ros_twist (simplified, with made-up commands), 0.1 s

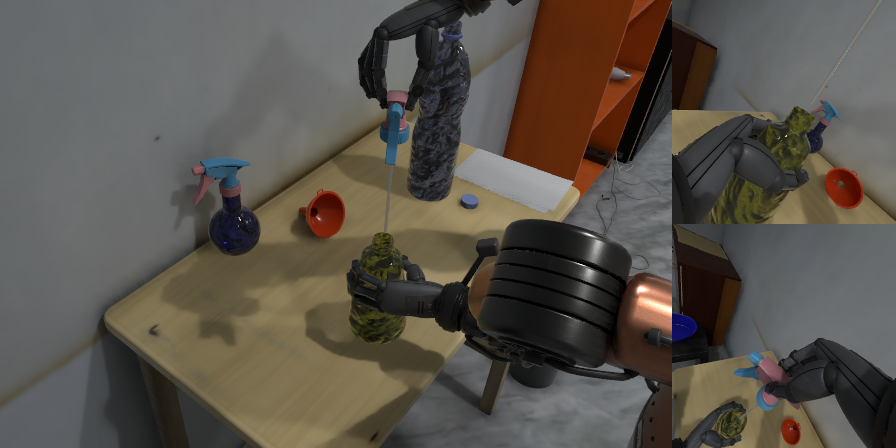R 562 154 1110, -12 26 -96, 84 54 4, 12, tips 13 27 106, 17 52 107, 2 51 107, -10 69 102. L 580 135 839, 87 -47 -17, -48 -88 0, 46, tips 13 -12 104, 17 -69 105, 3 -72 105, -10 -78 102. Camera 249 671 1421, 47 -62 -63, -78 -62 3

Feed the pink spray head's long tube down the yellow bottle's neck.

right_twist: {linear: {x: 0.001, y: 0.002, z: -0.082}, angular: {x: 0.00, y: 0.00, z: 0.00}}
right_gripper: {position: 0.000}
right_thumb: {thumb_x: 0.000, thumb_y: 0.000, thumb_z: 0.000}
right_index: {index_x: 0.000, index_y: 0.000, index_z: 0.000}
right_middle: {middle_x: 0.000, middle_y: 0.000, middle_z: 0.000}
right_ring: {ring_x: 0.000, ring_y: 0.000, ring_z: 0.000}
left_twist: {linear: {x: 0.000, y: 0.000, z: 0.000}, angular: {x: 0.00, y: 0.00, z: 0.00}}
left_gripper: {position: 0.031}
left_thumb: {thumb_x: 0.000, thumb_y: 0.000, thumb_z: 0.000}
left_index: {index_x: 0.000, index_y: 0.000, index_z: 0.000}
left_middle: {middle_x: 0.000, middle_y: 0.000, middle_z: 0.000}
left_ring: {ring_x: 0.000, ring_y: 0.000, ring_z: 0.000}
